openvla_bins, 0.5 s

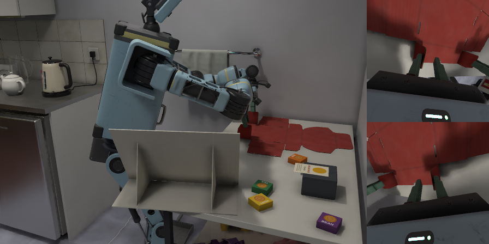R 306 1 1677, 29 77 57, -29 64 -71, 31. L 377 -64 1865, 2 100 -6, -31 -5 -95, 31. Base. Camera 641, -3 -95 -32

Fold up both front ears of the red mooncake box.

126 126 123 124 124 133 89 129 123 129 133 129 130 89 128 128 128
